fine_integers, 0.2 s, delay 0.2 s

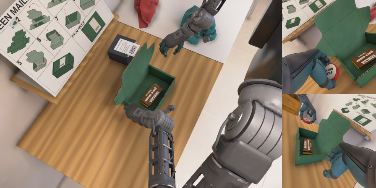R 394 -160 138, 12 9 -99, 71 69 14, 31, tips 15 24 124, 21 70 125, 4 70 125, -13 70 122. L 388 188 128, 13 -2 -99, -98 15 -14, 51, tips 15 -10 124, 24 -76 125, 7 -75 125, -10 -42 56. Base. Camera 161 483 1138, 23 -36 -91, -88 -47 -4
39416,-15981,13771,11899,28208,1914,3114,1545,2363,12449,2095,6979,12517,415,6975,12524,-1260,7030,12188,38771,18761,12789,-19828,23156,-1581,5069,1460,-989,12420,2369,-7593,12518,661,-7524,12529,-999,-4214,5609,0,0,0

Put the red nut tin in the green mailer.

39401,-15988,13764,11898,28214,1911,3097,1581,2293,12452,2092,6973,12518,417,6993,12530,-1259,7048,12192,39555,9290,12394,-19546,23807,-1168,3609,1503,-2292,12329,2275,-7113,12501,632,-6991,12382,-994,-4138,5637,1,-1,0
